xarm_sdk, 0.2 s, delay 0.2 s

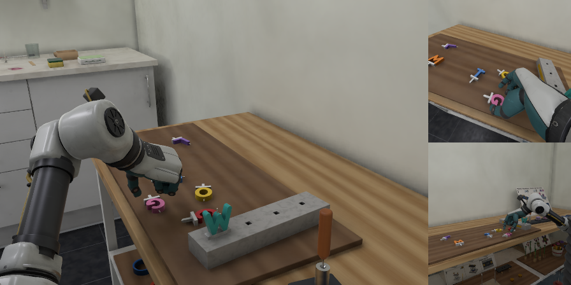R 407 -303 56, 40 25 -88, 54 -84 1, 30, tips 15 15 124, 15 78 125, 7 43 74, -10 41 65, -21 39 59. Base. Camera -251 -514 399, 93 13 -35, 13 -99 -3
arm.set_servo_cartesian([407.2, -303.1, 56.0, 179.6, -27.9, 32.9])
arm.set_gripper_position(268)
arm.move_thumb(15.4, 15.3, 124.2)
arm.move_index(14.9, 77.7, 125.4)
arm.move_middle(6.6, 43.3, 73.8)
arm.move_ring(-9.8, 40.8, 65.4)
arm.move_little(-21.4, 38.5, 59.2)
base.move(0.0, 0.0, 0.0)

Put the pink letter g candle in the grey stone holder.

arm.set_servo_cartesian([404.9, -304.2, 42.8, 179.4, -28.0, 33.3])
arm.set_gripper_position(269)
arm.move_thumb(15.3, 15.4, 124.2)
arm.move_index(14.9, 78.5, 125.4)
arm.move_middle(6.6, 43.3, 73.9)
arm.move_ring(-9.8, 40.8, 65.3)
arm.move_little(-21.2, 38.5, 59.2)
